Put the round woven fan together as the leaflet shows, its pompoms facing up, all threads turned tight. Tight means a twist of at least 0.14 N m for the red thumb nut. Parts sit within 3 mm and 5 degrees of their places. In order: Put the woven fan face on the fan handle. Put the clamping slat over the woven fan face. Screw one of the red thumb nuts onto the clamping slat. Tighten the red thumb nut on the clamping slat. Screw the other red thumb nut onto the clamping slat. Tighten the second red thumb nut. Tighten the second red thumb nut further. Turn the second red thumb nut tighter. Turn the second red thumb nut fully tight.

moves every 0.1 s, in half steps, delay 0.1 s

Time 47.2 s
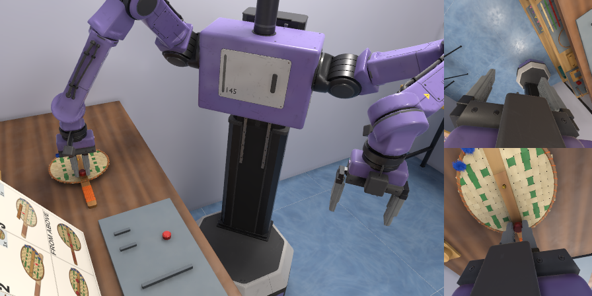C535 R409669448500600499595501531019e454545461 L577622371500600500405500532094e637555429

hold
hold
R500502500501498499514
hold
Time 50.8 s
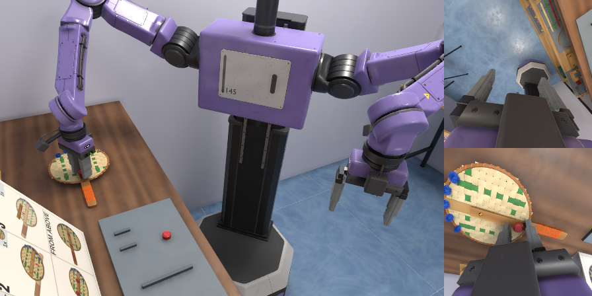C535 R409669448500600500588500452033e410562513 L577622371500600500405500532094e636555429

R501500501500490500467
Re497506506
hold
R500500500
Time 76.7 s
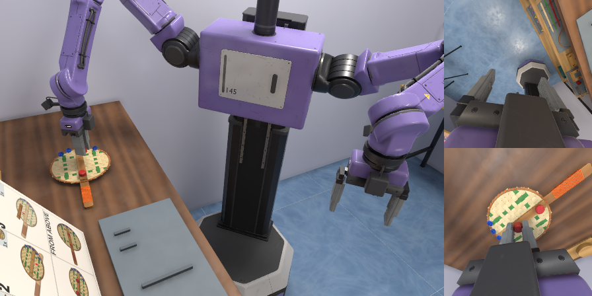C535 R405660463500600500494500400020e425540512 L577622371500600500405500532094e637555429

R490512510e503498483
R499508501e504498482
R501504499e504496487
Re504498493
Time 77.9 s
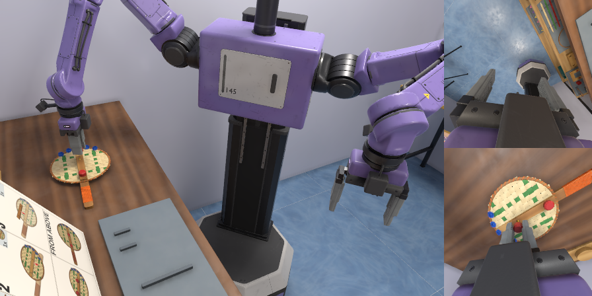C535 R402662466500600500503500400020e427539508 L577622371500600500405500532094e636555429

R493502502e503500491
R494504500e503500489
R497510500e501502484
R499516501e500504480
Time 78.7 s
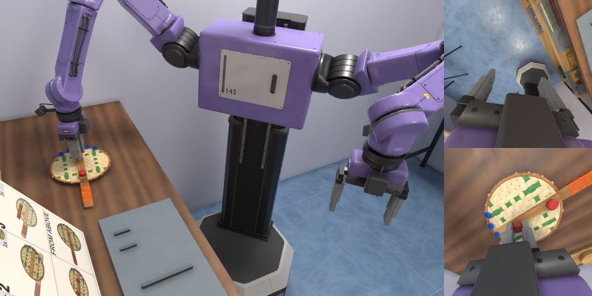C535 R400667466500600500503500400020e426541502 L577622371500600500405500532094e636555429

R500514500
R500508500499504501500
R500504500500530500500
R500502500500562500500
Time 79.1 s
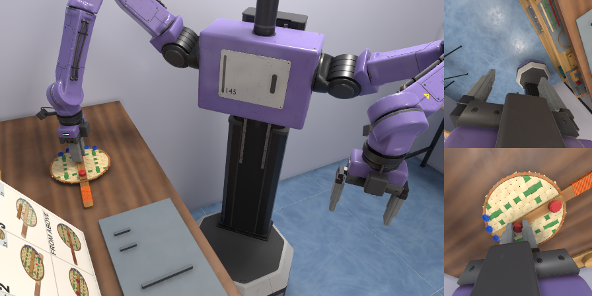C535 R400669466500600500501500400020e425542501 L577622371500600500405500532094e636555429

R500502500500594500500
R500502500500614500500
R500502500500626500500
R501502501500630500500
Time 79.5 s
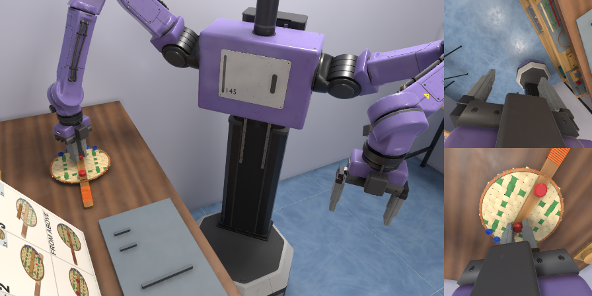C535 R400669466500600500443500418020e428540495 L577622371500600500405500532094e636555429

R500502503500632500500
R500502503500630500500
R500502500500630500500
R500502500500630500500
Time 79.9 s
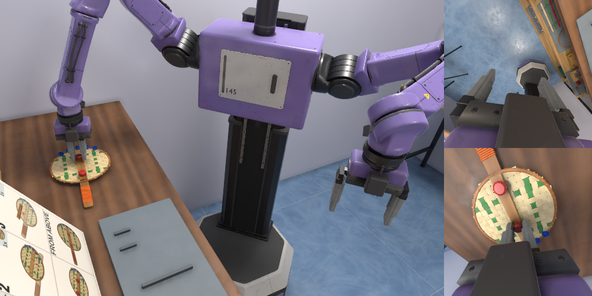C535 R401669466500600499401500488020e433539487 L577622371500600500405500532094e636555429

R500502500501630499500
R500502500501630499500
R500502500500630500500
R500502500500630500500
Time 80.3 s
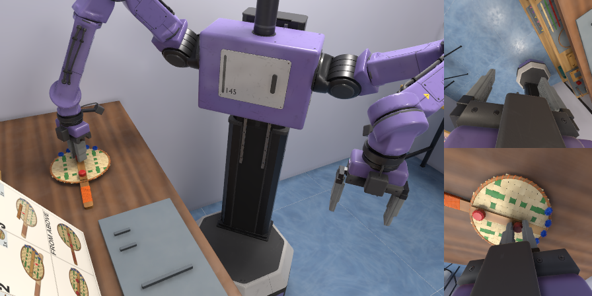C535 R401669466500600500425500566020e438540479 L577622371500600500405500532094e636555429

R499502501500628500500
R499502501500628500500
R500502500500630500500
R500502500500630500500
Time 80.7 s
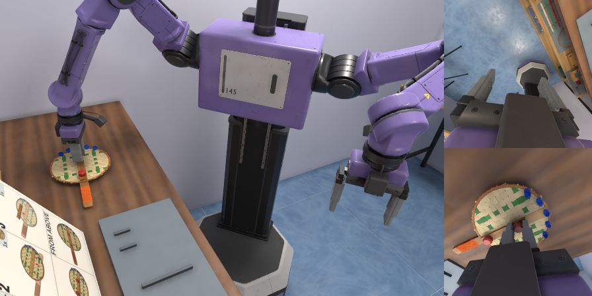C535 R401669466500600500499500600020e443542472 L577622371500600500405500532094e636555429

R500502500500630500500
R500502500500628500500e528522460
R500502500500628500500
R499502501500628500500
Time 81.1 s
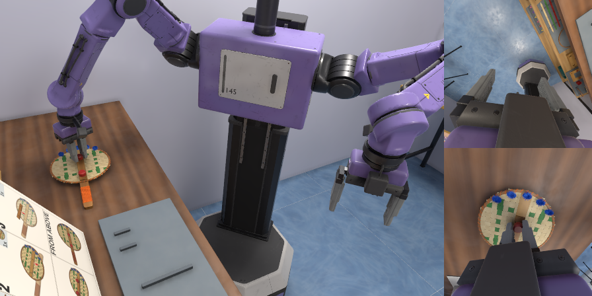C535 R401669466500600500574500568020e449545464 L577622371500600500405500532094e636555429

R499502501500630500500
R499502501500630500500e521522473
R499502501500630500500
R500502500500626500500
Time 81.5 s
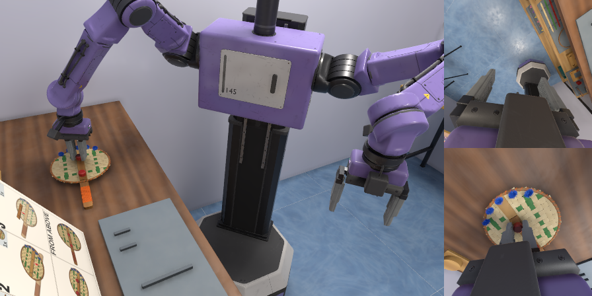C535 R401669466500600500600500490020e453549459 L577622371500600500405500532094e637555429

R500502500500614500500
R500502500500592500500e511514486
R500502500500558500500
hold
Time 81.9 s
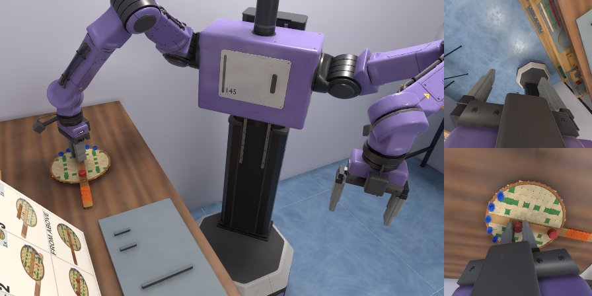C535 R400669466500600500568500427020e456552456 L577622371500600500405500532094e636555429

hold
hold
R500502500500498500513
hold
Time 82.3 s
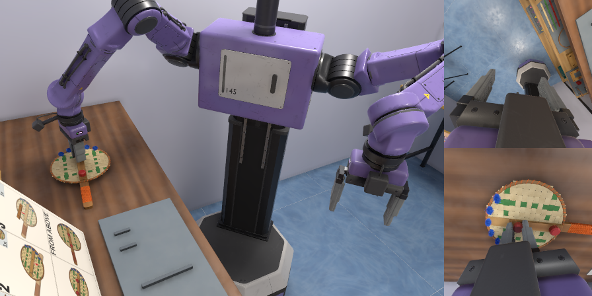C535 R400669466500600500566500425020e456552455 L577622371500600500405500532094e636555429

hold
hold
R500498500500494500500
R500498500500470500500
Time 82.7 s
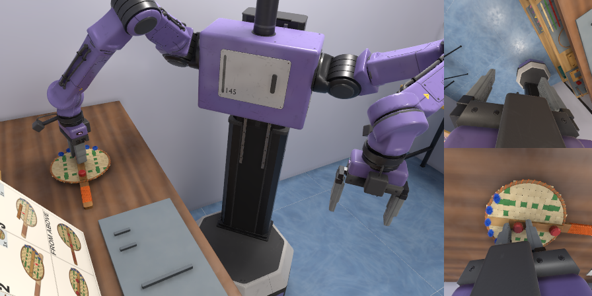C535 R400669466500600500567500425033e456552455 L577622371500600500405500532094e636555429

R500500500501440499500
R500500500501408499500e490490510
R499500501500386500500
R500498500500376500500e486484517
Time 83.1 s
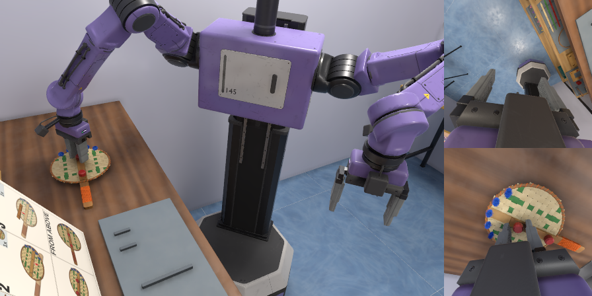C535 R400669466500600500591500459033e455551457 L577622371500600500405500532094e636555429

R500500500500374500500
R500500500500372500500e483484520
R500500500500372500500
R500498500500372500500
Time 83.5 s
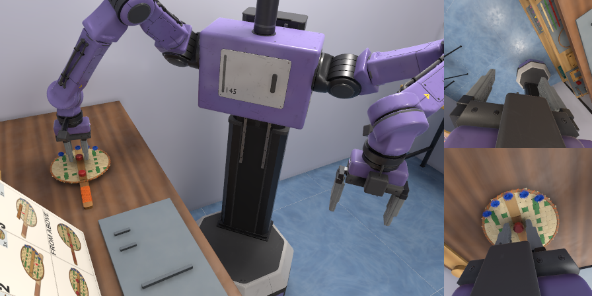C535 R400669466500600500592500539033e451548460 L577622371500600500405500532094e636555429

R500498500500374500500
R500500500500374500500e477484530
R501500501501374499500
R500500500501372499500
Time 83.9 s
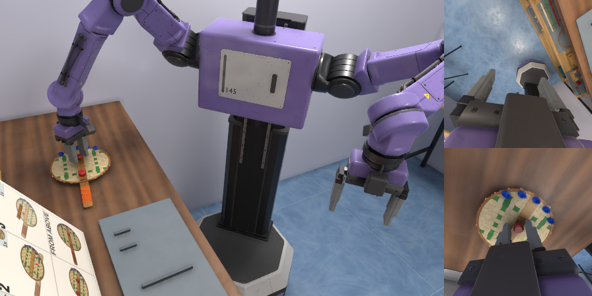C535 R400669466500600500524500597033e446544467 L577622371500600500405500532094e636555429

R500498500500372500500
R499500501500372500500
R501500501500374500500
R500500500500374500500
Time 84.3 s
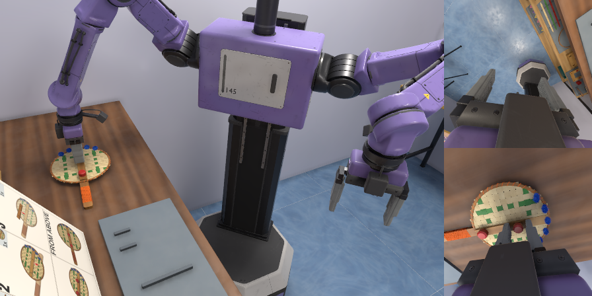C535 R400669466500600500445500583033e440541475 L577622371500600500405500532094e637555429

R500498500500374500500
R500498500500374500500e478494537
R500500500500374500500
R500500500500374500500
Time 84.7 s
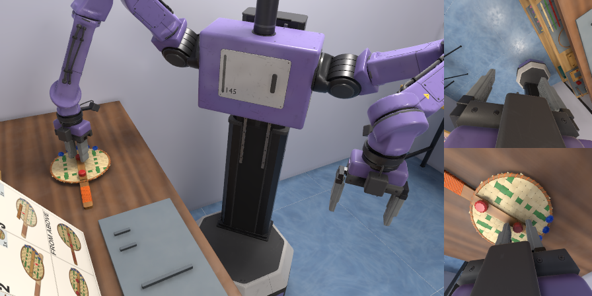C535 R400669466500600500401500516033e436540483 L577622371500600500405500532094e637555429

R500500500500372500500
R500500500500372500500
R501500501500376500500
R500500500500388500500
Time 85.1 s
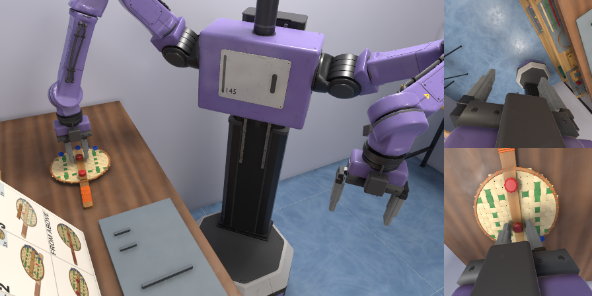C535 R400669466500600500416500446033e432540489 L577622371500600500405500532094e637555429

R500498500501402501500
R500500500500426503500
R500500500499450501500
R501500501500472500500
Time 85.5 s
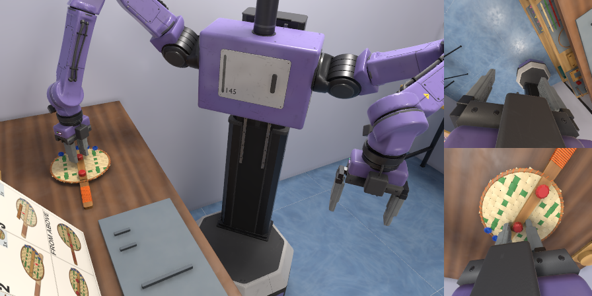C535 R400669466500600500463500407033e427540497 L577622371500600500405500532094e637555429

R500498500500486500467
hold
R500500500
hold
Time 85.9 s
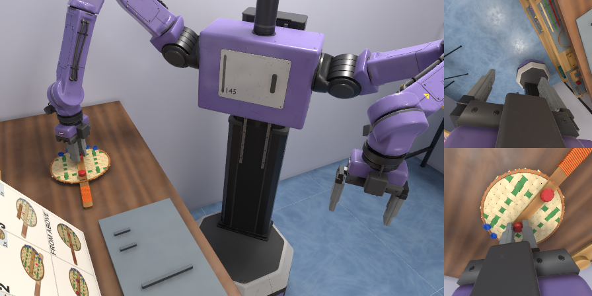C535 R400669466500600500469500405021e427541498 L577622371500600500405500532094e637555429

R500500500500506500500
R500502500500530500500
R500502500500562500500
R500502500500596500500
R500502500500618500500
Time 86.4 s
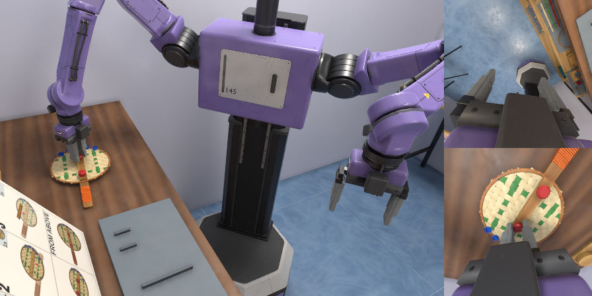C535 R400669466500600500446500416021e429540494 L577622371500600500405500532094e636555429

R500502500500628500500
R500502500500630500500e529500447
R499502501500632500500
R499502501500632500500
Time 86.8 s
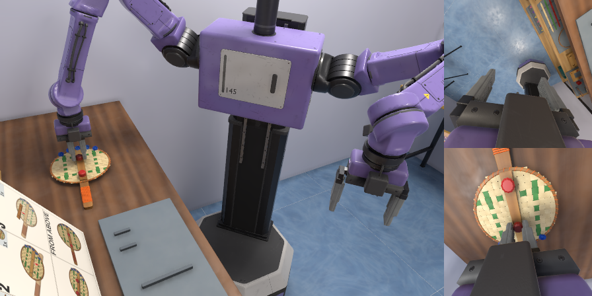C535 R401669466500600500404500471021e433539487 L577622371500600500405500532094e636555429

R499502501500632500500
R499502501500632500500
R499502501500630500500
R500502500500630500500
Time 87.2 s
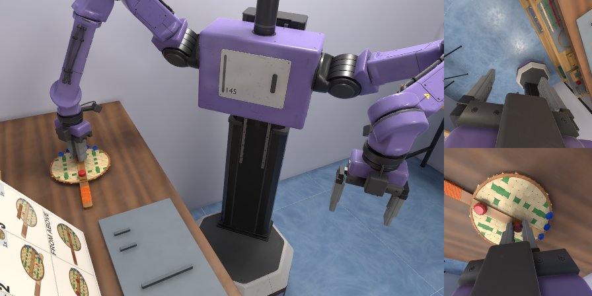C535 R401669466500600500416500554021e438540479 L577622371500600500405500532094e637555429

R500502500500630500500
R500502500500632500500e532518450
R499502501500632500500
R499502501500630500500
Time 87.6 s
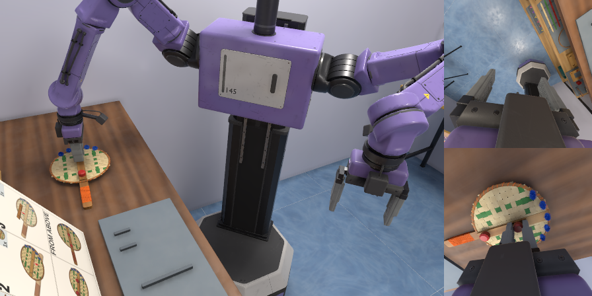C535 R401669466500600500485500599021e443542471 L577622371500600500405500532094e636555429

R499502501500630500500
R500502500500630500500
R500502500500632500500e528524463
R500502500500632500500
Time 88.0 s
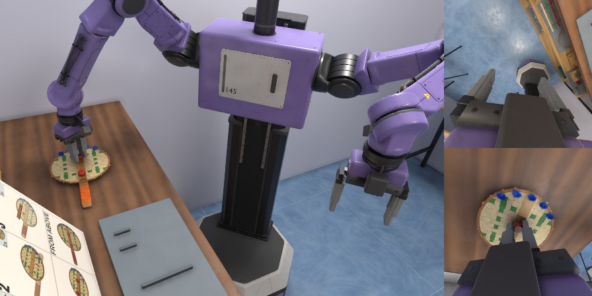C535 R400669466500600500572500569021e450546462 L577622371500600500405500532094e637555429

R500502500500632500500
R500502500500630500500
R499502501500630500500e519522477
R499502501500628500500
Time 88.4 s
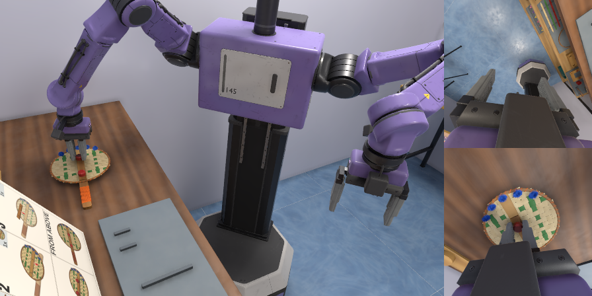C535 R400669466500600500600500492021e454550458 L577622371500600500405500532094e636555429

R500502500501616499500
R500502500501594499500
R500502500500558500500
R500502500500526500500
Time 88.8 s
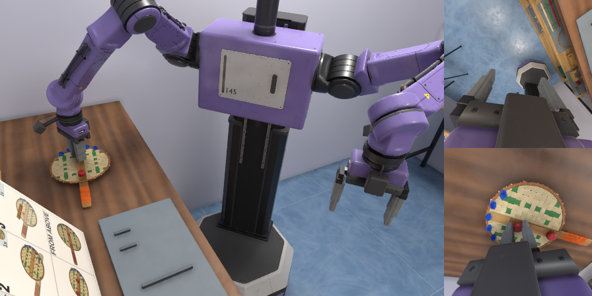C535 R400669466500600500574500433021e455552456 L577622371500600500405500532094e636555429

hold
hold
hold
R500502500500498500513
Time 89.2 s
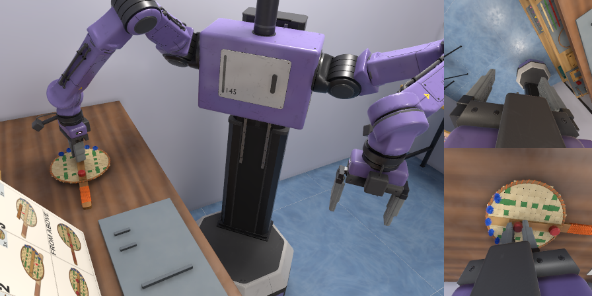C535 R400669466500600500566500425021e456552456 L577622371500600500405500532094e636555429

hold
hold
hold
R501500501500484500500e501502496
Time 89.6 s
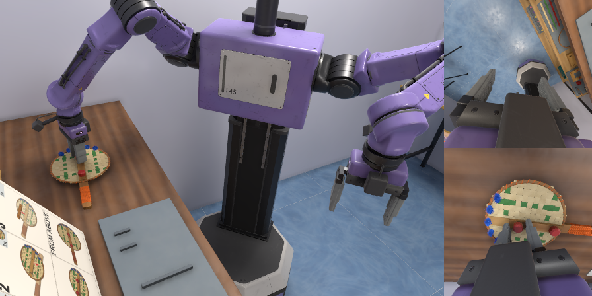C535 R400669466500600500566500425034e456552456 L577622371500600500405500532094e636555429

R501500501500454500500
R500500500500422500500
R500500500500396500500
R500500500500380500500e489488514
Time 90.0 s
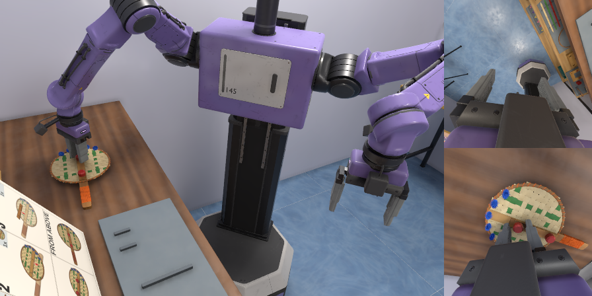C535 R400669466500600500587500451034e455551456 L577622371500600500405500532094e637555429

R500498500500374500500
R500498500500372500500
R500500500500372500500
R500500500500372500500e481484523
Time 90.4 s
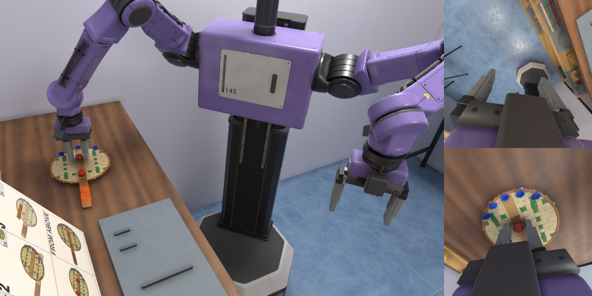C535 R401669466500600500592500540034e451548461 L577622371500600500405500532094e636555429

R499500501500374500500
R500500500500374500500
R500500500500374500500
R500500500500372500500
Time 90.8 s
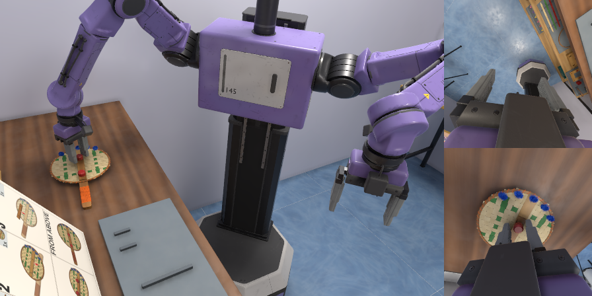C535 R400669466500600500534500594034e447544466 L577622371500600500405500532094e637555429

R500498500500372500500
R500498500500372500500e478486534
R500500500501374501500
R500500500501374501500
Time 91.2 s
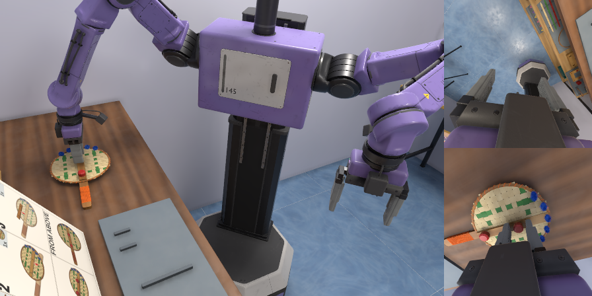C535 R400669466500600500463500593034e443542472 L577622371500600500405500532094e637555429

R501500499500374500500
R501500501500374500500
R499500501500374500500
R500500500500372500500
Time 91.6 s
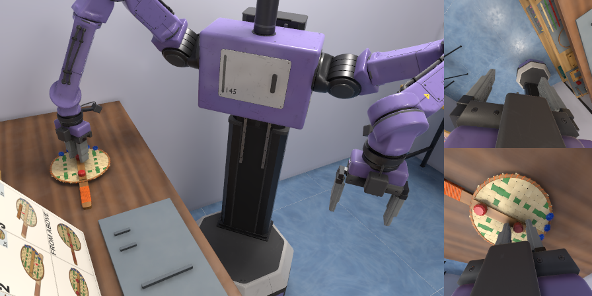C535 R400669466500600500403500526034e436540481 L577622371500600500405500532094e636555429

R500500500500372500500
R500498500501374501500
R500498500501374501500
R500500500500380500500
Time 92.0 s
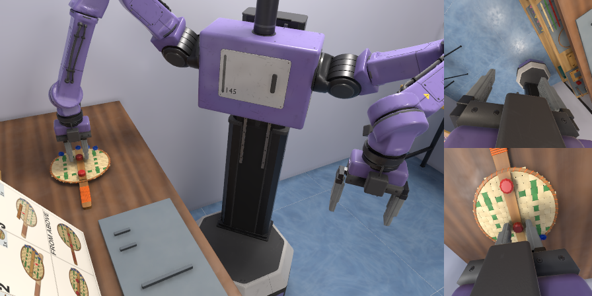C535 R400669466500600500416500446034e432539489 L577622371500600500405500532094e637555429

R500500500500392500500e481504534
R500500500500414500500
R501500501500438500500
R500500500500462500500
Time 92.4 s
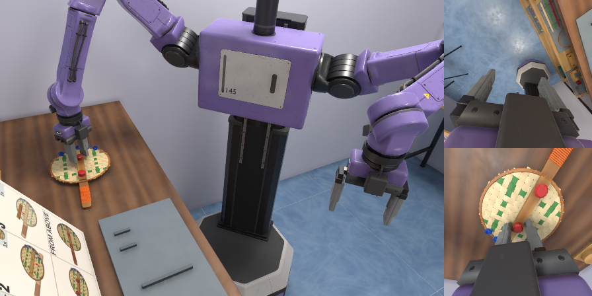C535 R400669466500600500460500408034e428540495 L577622371500600500405500532094e637555429

R500500500500480500500
R500500500500492500467
hold
hold
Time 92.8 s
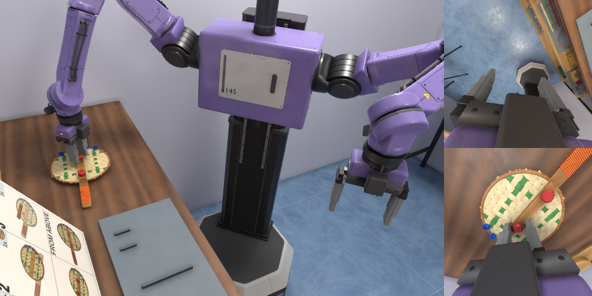C535 R400669466500600500469500405020e428541496 L577622371500600500405500532094e637555429

hold
R500500500500516500500
R500500500500546500500
R500500500500580500500
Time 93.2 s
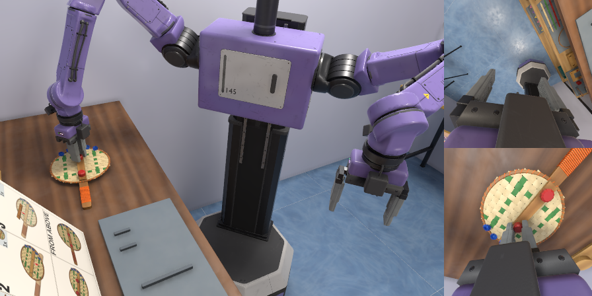C535 R400669466500600500459500409019e428540495 L577622371500600500405500532094e636555429

R500500500500608500500
R500500500500624500500
R499500501500630500500
R499502501500630500500
